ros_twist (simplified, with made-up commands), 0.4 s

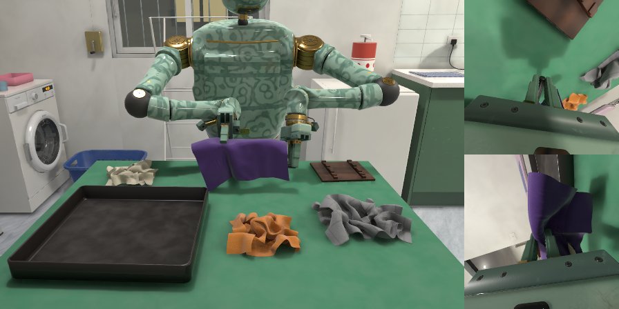R 480 -38 138, 97 3 -25, -25 -2 -97, 15. L 410 174 51, 44 -6 -89, 82 43 38, 12. Base. Camera 1461 57 479, -93 -7 -36, -7 100 -1

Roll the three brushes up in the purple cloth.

right_twist: {linear: {x: 0.000, y: 0.000, z: 0.000}, angular: {x: 0.00, y: 0.00, z: 0.00}}
right_gripper: {position: 0.012}
left_twist: {linear: {x: -0.019, y: 0.059, z: -0.004}, angular: {x: -0.06, y: 0.27, z: -0.07}}
left_gripper: {position: 0.005}
cmd_vel: {linear: {x: 0.000, y: 0.000}, angular: {z: 0.000}}
